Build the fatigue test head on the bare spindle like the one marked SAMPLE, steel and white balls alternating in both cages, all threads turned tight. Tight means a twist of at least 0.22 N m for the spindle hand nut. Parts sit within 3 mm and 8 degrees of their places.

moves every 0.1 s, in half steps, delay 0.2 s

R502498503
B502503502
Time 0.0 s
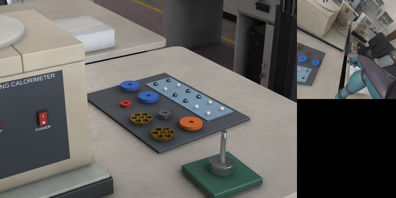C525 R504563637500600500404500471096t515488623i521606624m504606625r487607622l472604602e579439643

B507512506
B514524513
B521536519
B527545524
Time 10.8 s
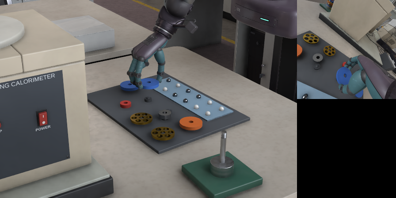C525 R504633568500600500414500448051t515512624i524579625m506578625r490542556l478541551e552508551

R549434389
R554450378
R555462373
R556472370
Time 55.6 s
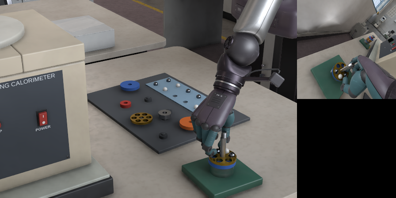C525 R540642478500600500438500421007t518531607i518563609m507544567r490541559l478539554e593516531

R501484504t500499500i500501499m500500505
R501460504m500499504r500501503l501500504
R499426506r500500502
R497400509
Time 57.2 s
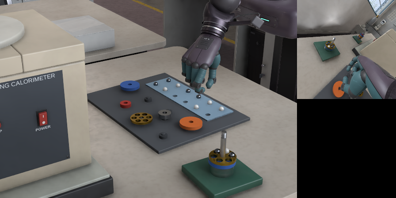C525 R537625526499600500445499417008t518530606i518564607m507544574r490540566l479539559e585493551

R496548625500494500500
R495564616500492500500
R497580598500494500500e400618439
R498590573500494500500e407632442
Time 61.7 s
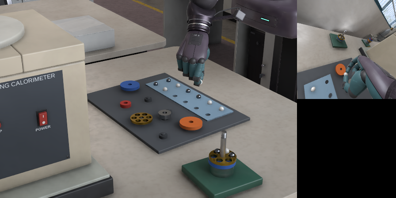C525 R536627538500600500477500403002t518534607i518557608m507545563r490542556l478542551e577497548

R500482366500462500500e513510484
R501488367500464500500e507522474
R501490367500464500500e504530469
R501492367498464501500e500538464
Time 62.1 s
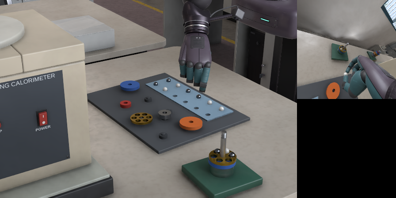C525 R536623515500600500498500400002t518534607i518557608m507545563r490542556l478542551e580498547

R500492366498464501500e498546461
R501494367497462499500e495554456
R503506369497464499500
R503522381500466500500
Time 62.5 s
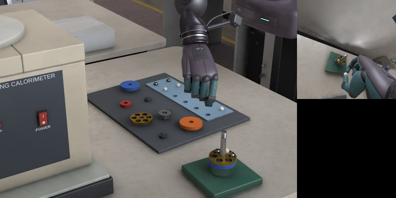C525 R536622493500600500519500402002t518534607i518557608m507545563r490542556l478542551e580504541

R506552415500478500500
R508574454
R510580486497496499500
R507568500t500506497r500501500
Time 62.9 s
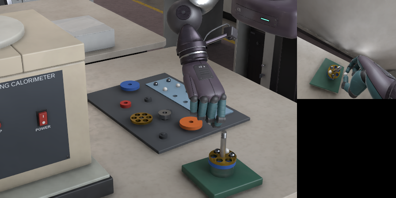C525 R536629473500600501537501407002t518534607i518557608m507545563r490542556l478542551e577517533

R504542502
hold
R501504502
hold
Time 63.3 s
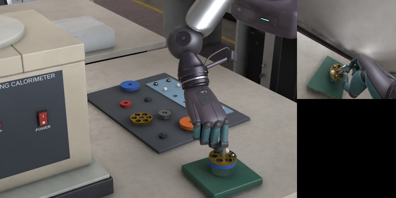C525 R537637473500600500537500407002t517534607i518557608m507545563r490543556l478542551e575522531

hold
hold
R502508503
R504516502
R504520502
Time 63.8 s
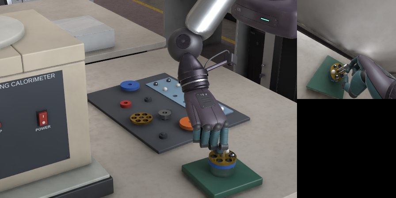C525 R537638473500600500537500407002t517534607i518557608m507545563r490543556l478542551e574523531

R504518502
R501512502t501506498i502493495
R501510502t500504498i501494496
Rt500502499i500498499
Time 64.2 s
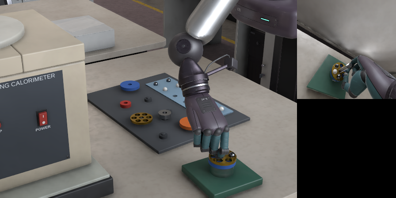C525 R538641473500600500537500407002t517534607i518557608m507545563r490543556l478542551e574525530

R502504503t500499500i500501501
Rt500497500i500504500
Rt500495501i499504500
Rt500497500
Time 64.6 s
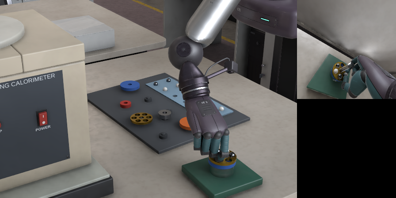C525 R538642473500600500537500407003t517533607i518558608m507545563r490543556l478542551e574525529

R499498503t500500499i499503500m500499505r500500503l500499501
Rt500502499m500499506r500500504l501497503
Rm500498507r500498506l500499504
Rm499500506r500499503l500499503
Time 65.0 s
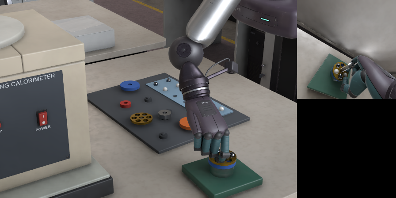C525 R538643473500600500537500407008t517530607i518562608m507544565r490543557l478541551e574525530

R501494502t500499500i500501500m499500505r500497504l500500505
R499470503r500498504
R497440502m500500502l501500504
R495406503
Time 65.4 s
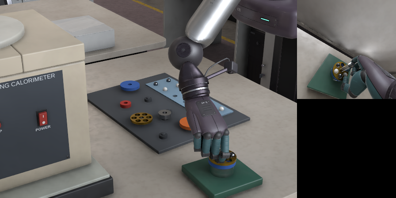C525 R538642473500600500537500407008t517530606i518564608m506543573r490540564l478539557e574525530

R498390511500498500500
R507404548500492500500r500500501
R515434588500482500500
R524470621500476500500
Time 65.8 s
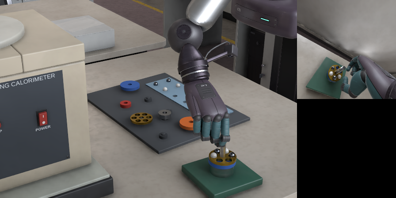C525 R537628474500600500538500407009t517530606i518564608m506543574r490540565l479539559e577514534

R527490633500474500500
R531502638502472499500
R532506639502472499500
R532510639502472499500
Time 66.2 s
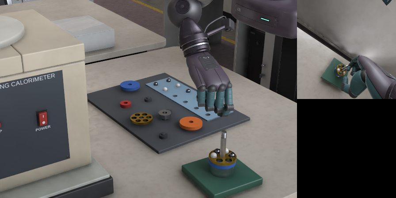C525 R541622492500600499549499413009t517530606i518564608m506543574r490540566l479539559e577505541

R532510639500472500500
R531514638500472500500e486486519
R531518638500472500500
R531528635502472499500
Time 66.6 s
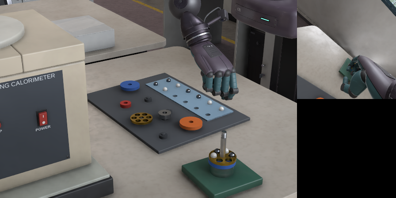C525 R546624515500600499562500422009t517530606i518564608m506543574r490540566l479539559e574500546

R529538632502472499500
R527556626502472499500
R525570615500472500500
R522584591500474500500
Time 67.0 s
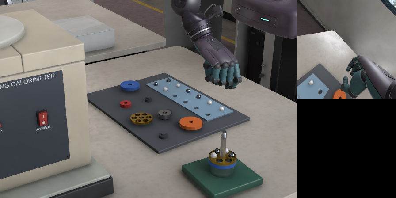C525 R551630539500600499575500434009t517530606i518564608m506543574r490540566l479539559e569502547

R515592567500478500500
R509586539502484499500
R504570521
R504544509500496500500
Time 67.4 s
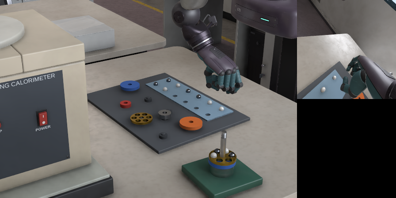C525 R554643551500600499583500444009t517530606i518564608m506543574r490540566l479539559e558514542

hold
hold
hold
hold
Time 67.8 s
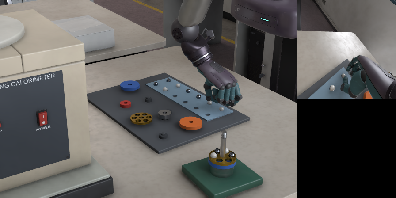C525 R554650553500600500584500446009t517530606i518564608m506543574r490540566l479539559e555519541

R501508502
R500516500t500505500i501494499
R501520502
R501518502
R501512502i500495500
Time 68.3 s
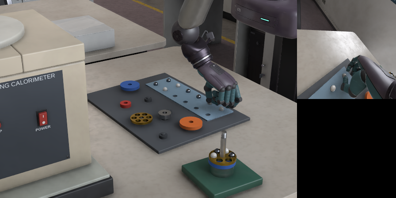C525 R554652553500600500584500446003t517533606i518560608m506543574r490540566l479539559e554521540

R500508500t500501500
Rt500498499i500499499
R499502503t501501498i501498498m500501499r500501498l500500499
Rt501504497i501496497m500500497r500500497l500500497
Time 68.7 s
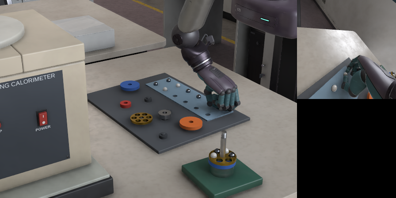C525 R554654552500600500584500446002t517534607i518558608m506543574r490540566l479539559e554522540

hold
R502498503t500505498i501494498m500500497r500500497
R501496502t500505498m500500497r500500497l501501498
R501490502m500500497r500500497l501501498
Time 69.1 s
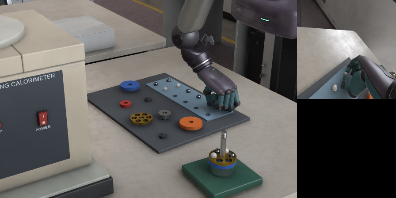C525 R554654553500600500584500446002t518534606i519558607m506543571r490540563l479539557e554523540

R501484502i501494497m500500497r500500497l501501498e512490497
R501478502m500500497r500500497l500500498
R501476502
R499474503m500500497r500501498l500500498
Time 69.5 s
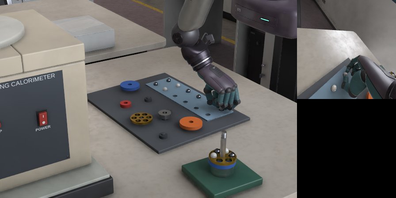C525 R554652553500600500584500446002t518534606i519558608m506543567r491540559l479540554e555521540

R499474503
R501480502
R501488502i501494496m500501499r499501499l500501499
hold
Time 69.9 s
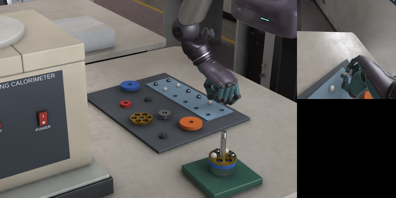C525 R554648553500600500584500446002t518534606i519558608m506543564r491541558l479540552e557517541

hold
Rm500501499r500501499l500501499
hold
R500486500500498500500
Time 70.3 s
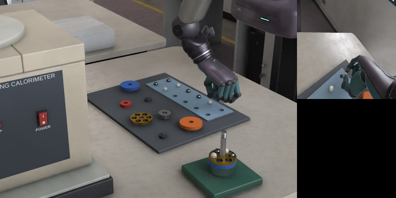C525 R554648553500600500584500446002t518534606i519558608m506545563r490542556l478542551e557517541

R499460496500494500500
R500430481500490500500
R498410461500484500500
R496406436500480500500
R493416409500476500500
